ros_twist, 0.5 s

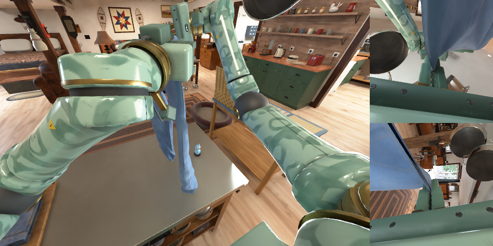R 584 -162 1585, 35 91 -23, 0 25 97, 4. L 396 -167 1582, 73 -67 9, 67 74 0, 4. Base. Head -26 37. Camera 95 -37 1621, 72 -35 -60, -44 -90 0

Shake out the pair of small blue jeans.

right_twist: {linear: {x: 0.000, y: 0.000, z: 0.000}, angular: {x: 0.00, y: 0.00, z: 0.00}}
right_gripper: {position: 0.000}
left_twist: {linear: {x: 0.000, y: 0.000, z: 0.000}, angular: {x: 0.00, y: 0.00, z: 0.00}}
left_gripper: {position: 0.000}
cmd_vel: {linear: {x: 0.000, y: -0.046}, angular: {z: 0.000}}
head: {pan: 0.00, tilt: 0.00}
